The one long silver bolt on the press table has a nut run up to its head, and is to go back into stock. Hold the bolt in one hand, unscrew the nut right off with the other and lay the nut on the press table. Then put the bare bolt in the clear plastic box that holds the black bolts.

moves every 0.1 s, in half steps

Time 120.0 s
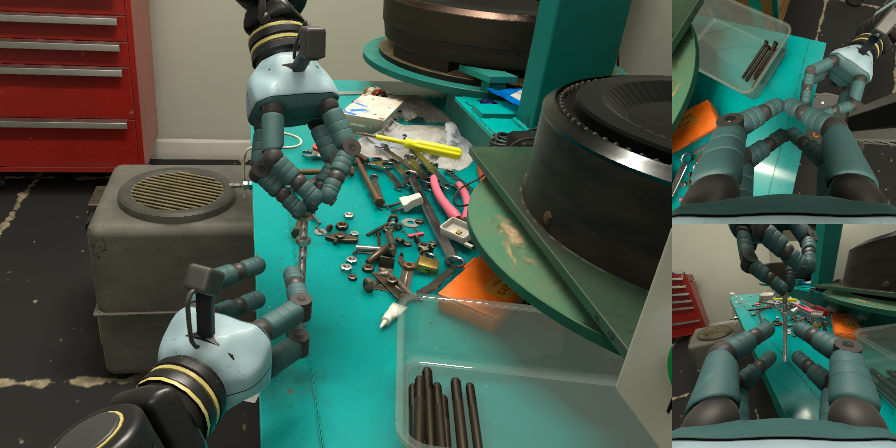C528 R492579366534500594594500466018t519483631i519517631m481517631r481483631e447572244 L499562379526575439407501462000t519506631i519493630m481498627r481511630e421500449

R561498667 Lr500496499
R531498635
R480500515
R440502380 Lt500497499
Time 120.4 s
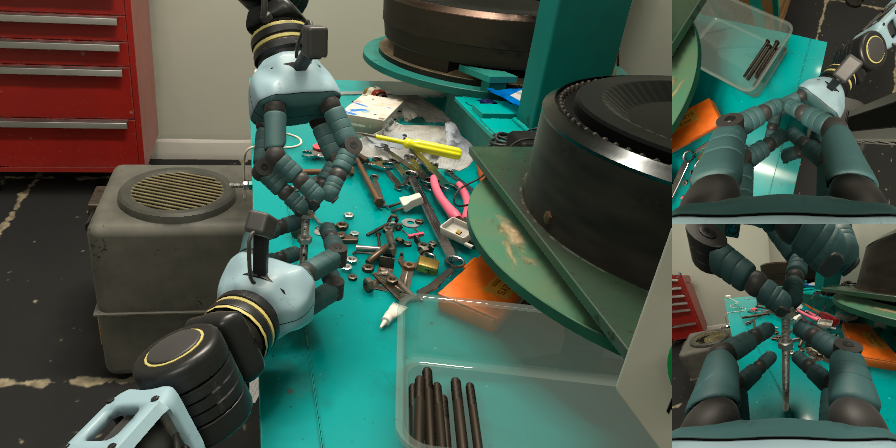C528 R499579387534499594594500466018t519483631i519517631m481517631r481483631e450574264 L500562381526574438407501462000t519506631i519493630m481498627r481510630e421500449

R438502330
R465500364
R493498428 Lt500498499
Lr500497499
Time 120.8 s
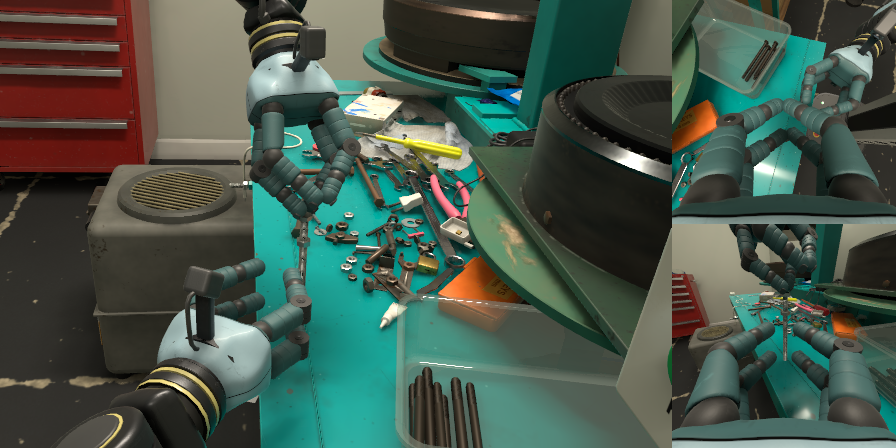C528 R491580366534500594594500466018t519483631i519517631m481517631r481483631e449571242 L499562379526575439407501462000t519505631i519492630m481497627r481510630e421500449

hold
hold
hold
hold
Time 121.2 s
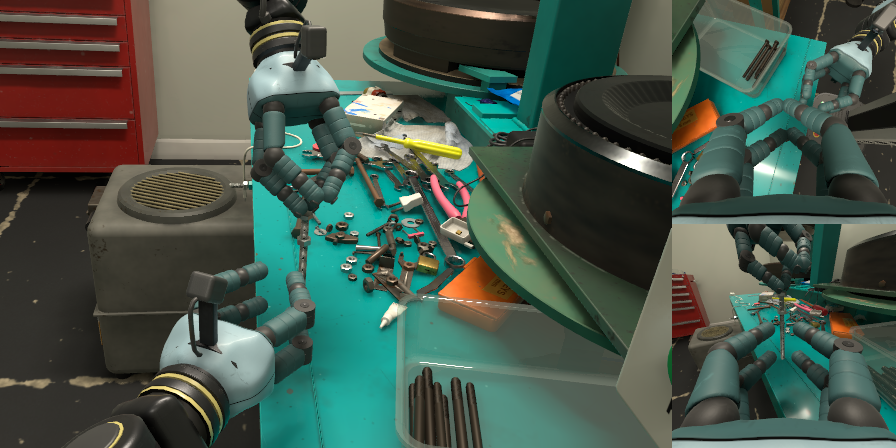C528 R492580364534500594594500466018t519483631i519517631m481517631r481483631e451570240 L499562380526574438407501462000t519506630i519493630m481497627r481510630e421500449

R507498513
R534498591
R558498664
R545498664
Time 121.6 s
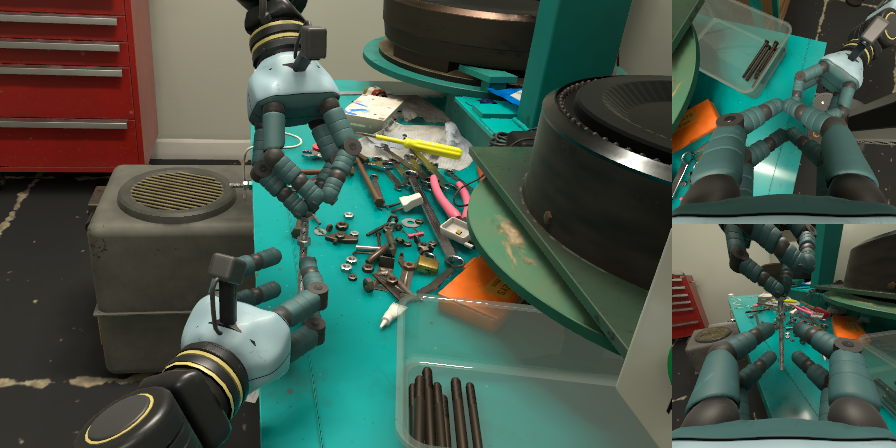C528 R496579374534499594594500466018t519483631i519517631m481517631r481483631e451573252 L499562380526575439407501462000t519506630i519493630m481497627r481510630e421500449

R511500598
R464502458
R433502350
R448500338
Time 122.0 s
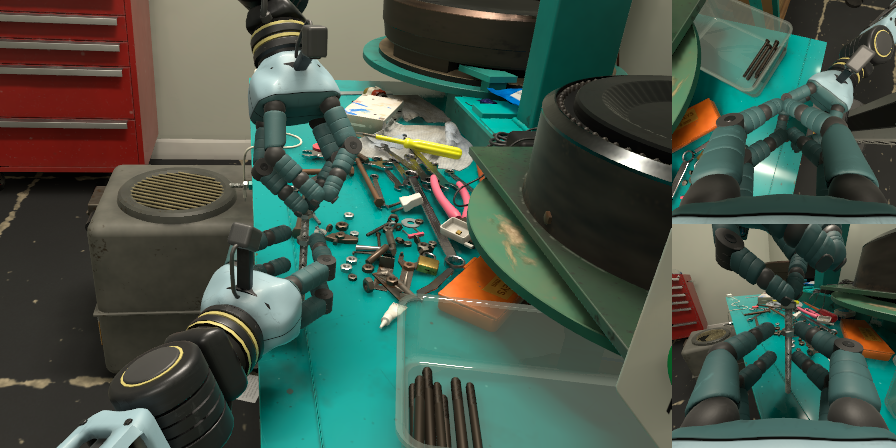C528 R495580378534500594594500466018t519483631i519518631m481517631r481483631e447574256 L500562381526574438407501462000t519506630i519493630m481498627r481510630e421500449

R482498404
R536498541
R567500650
R551498661
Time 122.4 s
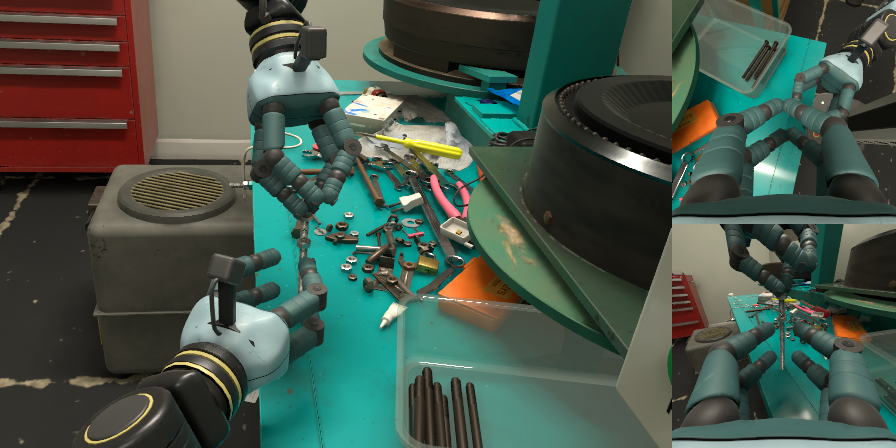C528 R496580375534499594594501466018t519483631i519517631m481517631r481483631e451573252 L500562380526575439407501462000t519506630i519493630m481497627r481510630e421500449

R511500596
R462502457
R432502348
R446500337
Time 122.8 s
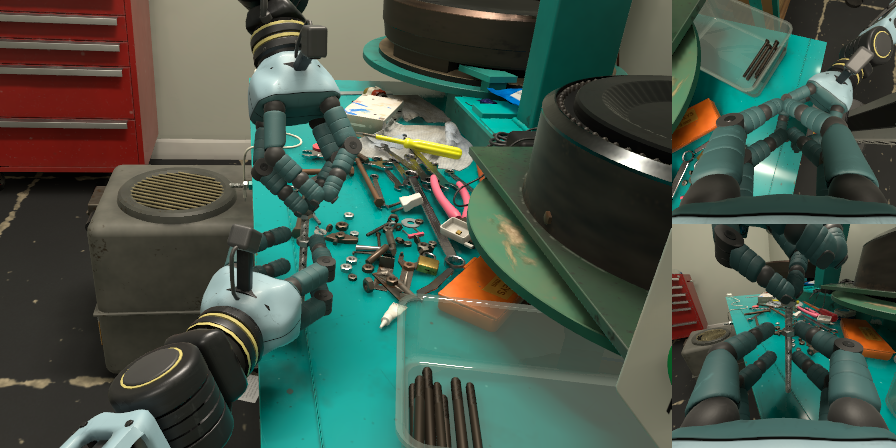C528 R494580378534500594594500466018t519483631i519518631m481517631r481483631e447574255 L500562380526574438407501462000t519506630i519493630m481498627r481510630e421500449

R483498402
R536498541
R567500650
R551498661
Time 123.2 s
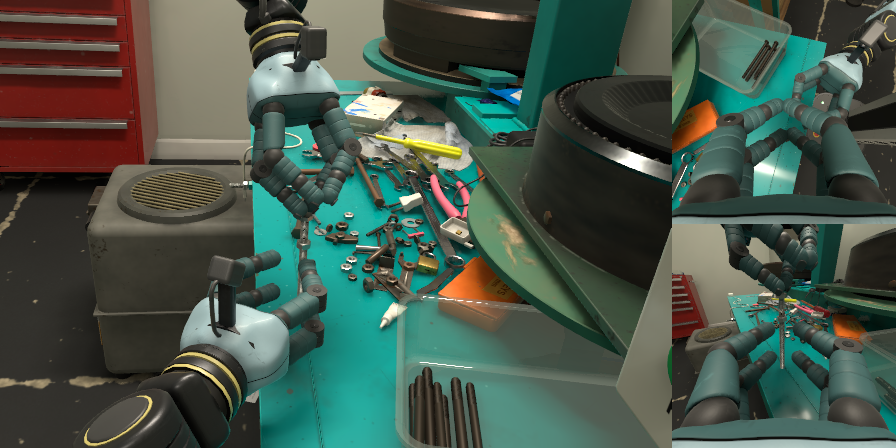C528 R494580371534499594594500466018t519483631i519517631m481517631r481483631e452573252 L500562380526575439407501462000t519506630i519493630m481498627r481510630e421500449

R511498596
R462502457
R433502350
R448502338
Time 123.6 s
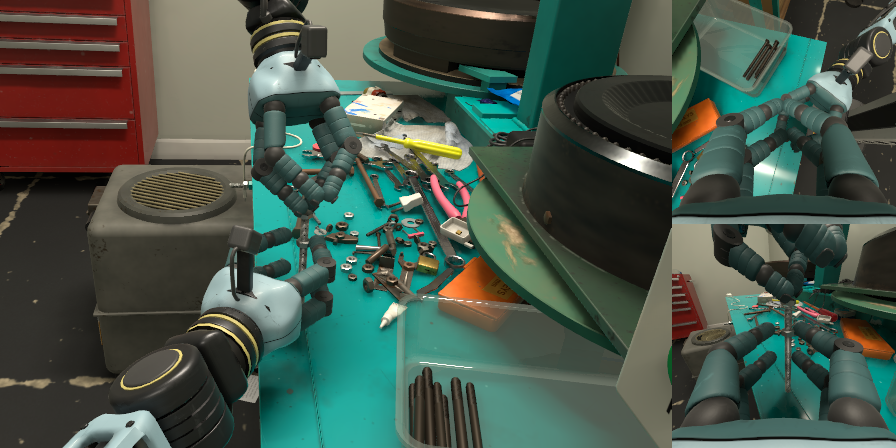C528 R495580378534500594594500466018t519483631i519518631m481517631r481483631e448574255 L500562381526574438407501462000t519506630i519493630m481498627r481510630e421500449

R482498404
R534498540
R566500648 Lt500499499
R549498660
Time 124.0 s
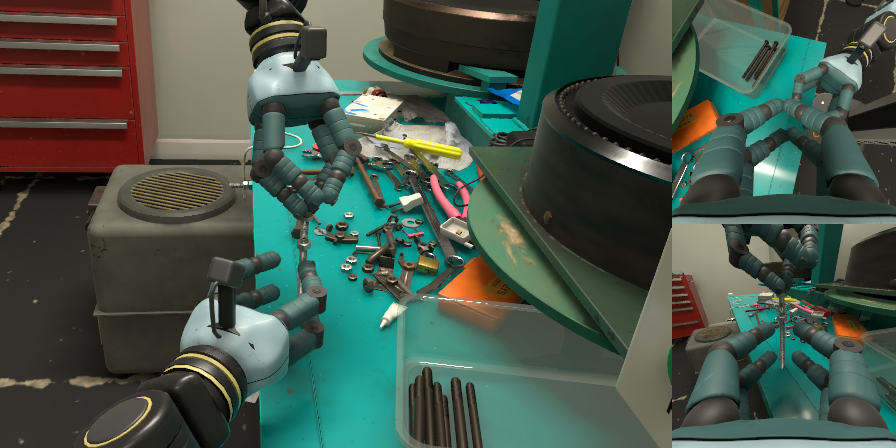C528 R496580375534499594594500466018t519483631i519517631m481517631r481483631e452573252 L500562380526575439407501462000t519506630i519493630m481498627r481510630e421500449

R511500596
R462502457 Lt500498499
R433502350
R448500338
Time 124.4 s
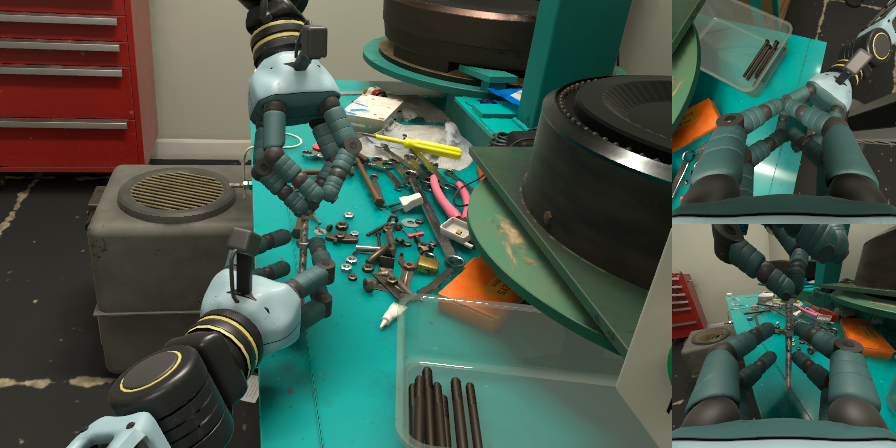C528 R494581378534500594594500466019t519483631i519518631m481517631r481483631e449574255 L500562380526574438407501462000t519506630i519493630m481498627r481510630e421500449

R483498402
R534498540
R565500649
R551498661
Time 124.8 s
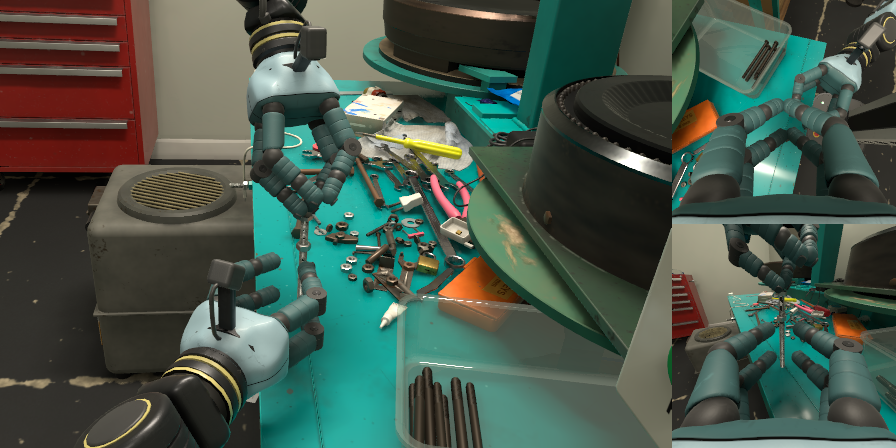C528 R496581375534499594594501466018t519483631i519517631m481517631r481483631e453573251 L500562380526575439407501462000t519506630i519493630m481498627r481510630e421500449

R512498597
R462502457
R432502348
R446502337e500466331
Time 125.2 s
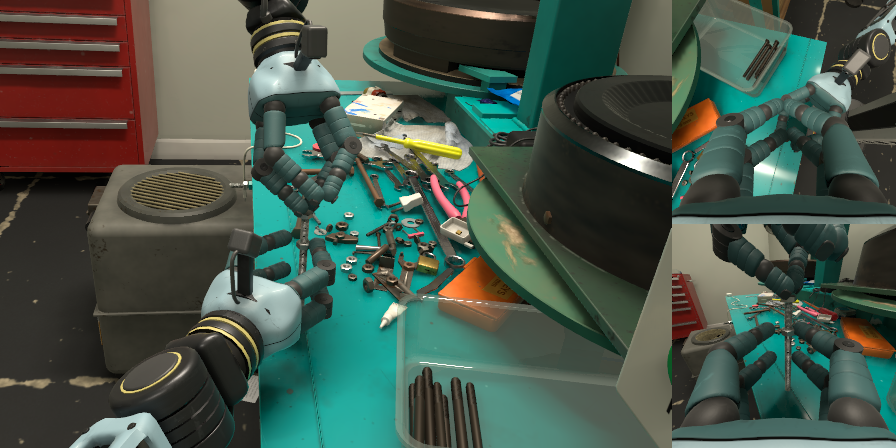C528 R495581378534500594594500466018t519483631i519518631m481517631r481483631e450574255 L500562381526574438407501462000t519506630i519493630m481498627r481510630e421500449

R482498404e531470397
R536498541
R568500649
R551498661
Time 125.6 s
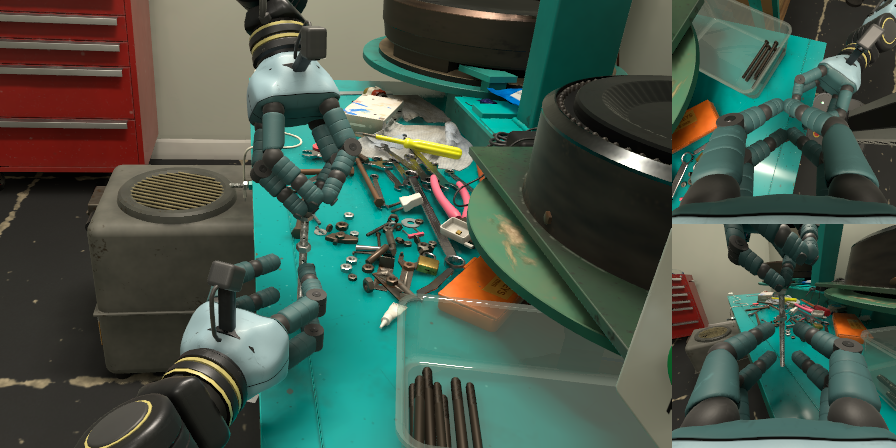C528 R496581375534499594594501466018t519483631i519517631m481517631r481483631e454572251 L500562380526575439407501462000t519506630i519493630m481498627r481510630e421500449

R511498596
R462502457
R432502348 Lt500497499
R446502337
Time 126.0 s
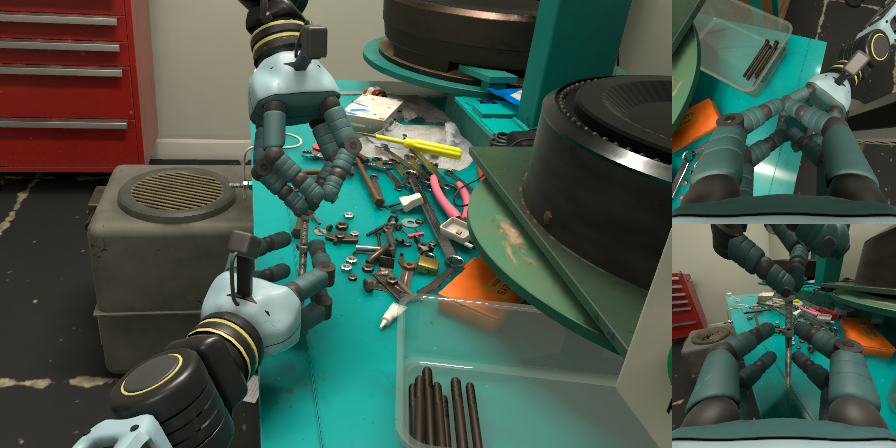C528 R494582378534500594594500466018t519483631i519518631m481517631r481483631e451573254 L500562381526574438407501462000t519506630i519493630m481498627r481510630e421500449

R477498387
R501498450
hold
hold
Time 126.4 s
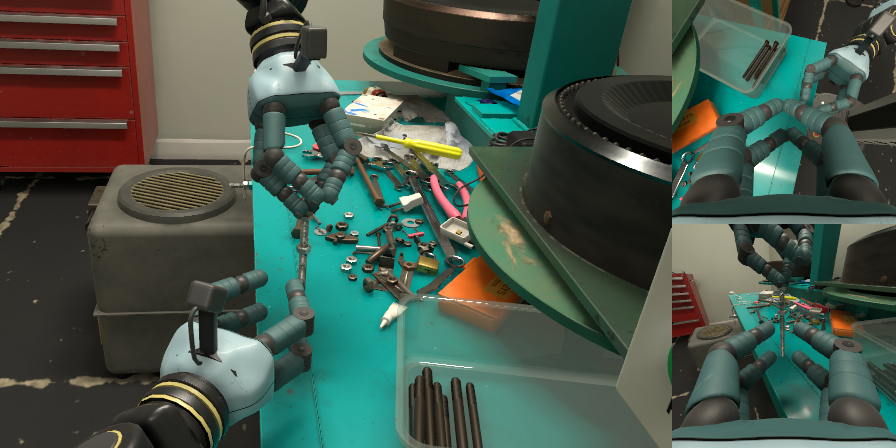C528 R492582364534500594594500466018t519483631i519517631m481517631r481483631e454569240 L500562380526574438407501462000t519506630i519493630m481498627r481510630e421500449

hold
hold
R501498498
hold
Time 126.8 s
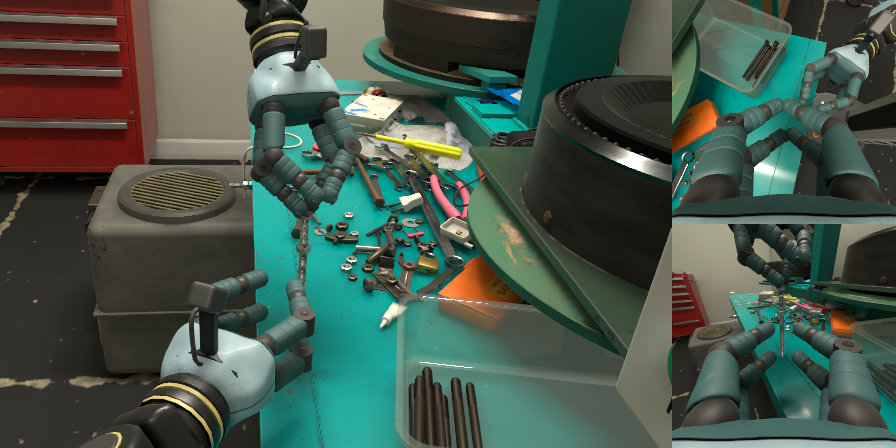C528 R492581364534500594594501466018t519483631i519517631m481517631r481483631e455569239 L500562380526575438407501462000t519506630i519493630m481498627r481510630e421500449

hold
R533500590
R559498667 Lt500498499
R549496672
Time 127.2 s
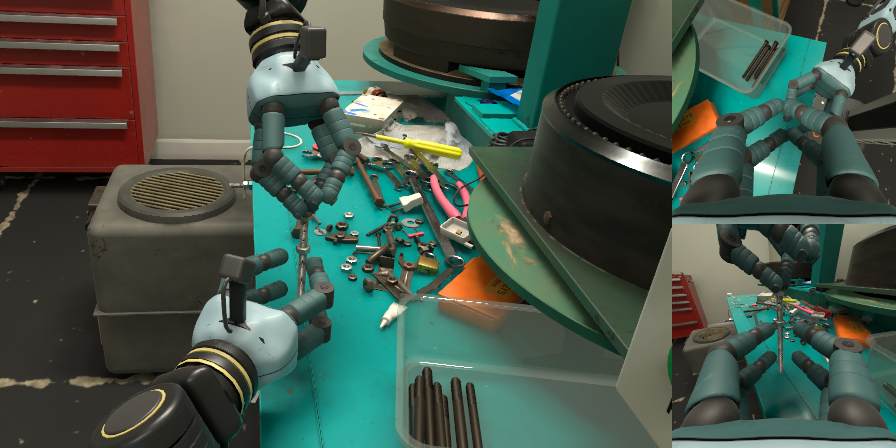C528 R497581378534499594594500466018t519483631i519517631m481517631r481483631e456572250 L499562380526575439407501462000t519506630i519493630m481498627r481510630e421500449

R513498602
R464502461
R433502350
R446500337
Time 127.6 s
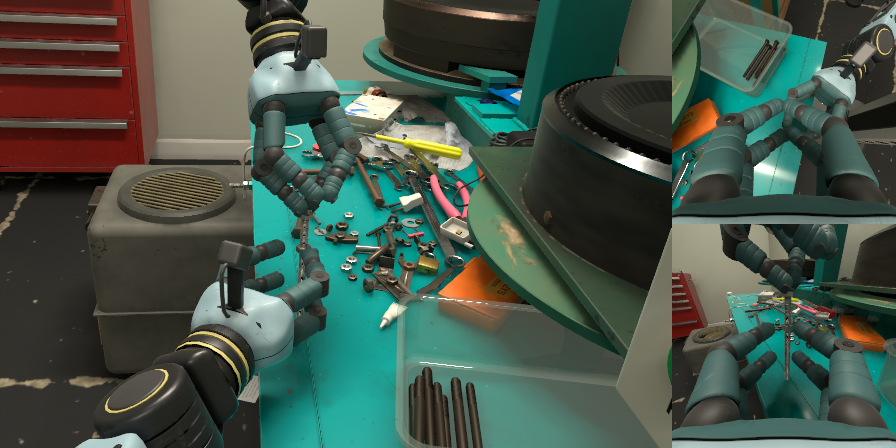C528 R495582378534500594594500466018t519483631i519517631m481517631r481483631e451573254 L500562381526574438407501462000t519506630i519493630m481498627r481510630e421500449

R482498404
R533498542
R565500649
R551498661
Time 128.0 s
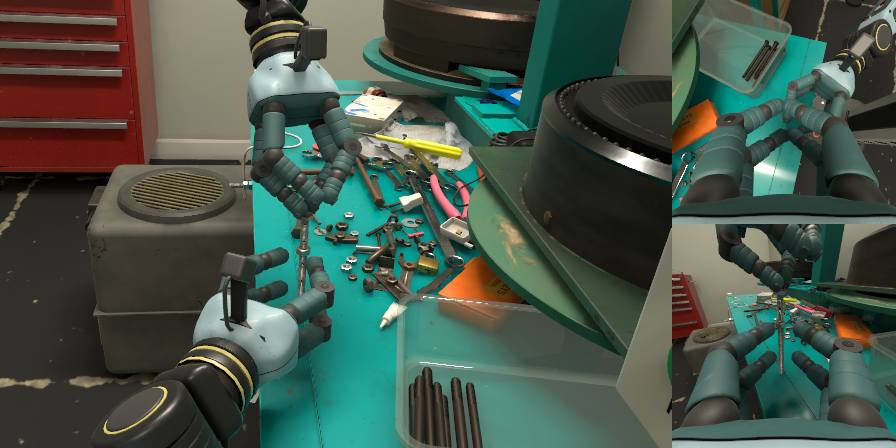C528 R497582379534499594594500466018t519483631i519517631m481517631r481483631e455572251 L500562380526575439407501462000t519506630i519493630m481498627r481510630e421500449

R512498597
R462502457
R433502350
R448500338e496468335
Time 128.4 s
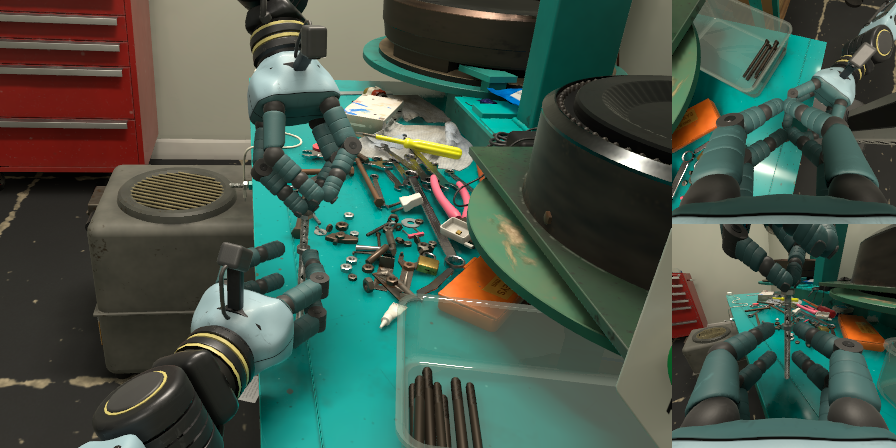C528 R493582374534500594594500466018t519483631i519517631m481517631r481483631e452573254 L499562380526574438407501462000t519506630i519493630m481498627r481510630e421500449

R482498404
R534500540
R565500649
R549498660
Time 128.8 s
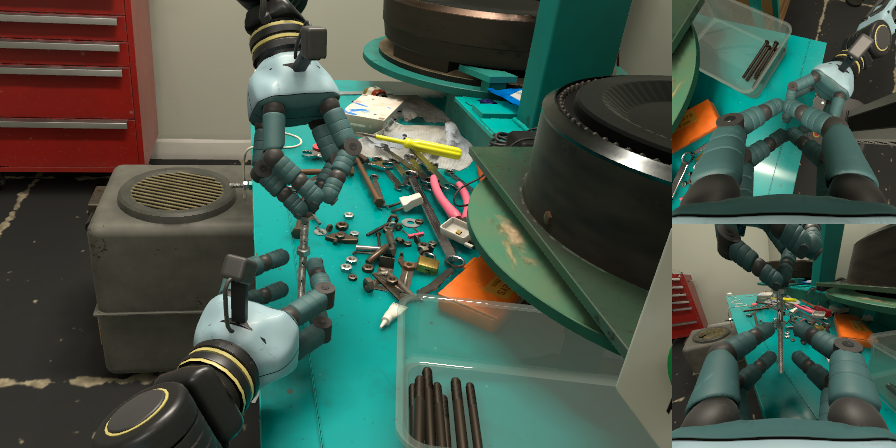C528 R496582375534499594594500466018t519483631i519517631m481517631r481483631e456572251 L500562380526575439407501462000t519506630i519493630m481497627r481510630e421500449

R511498596
R462502457
R433504350
R448502338
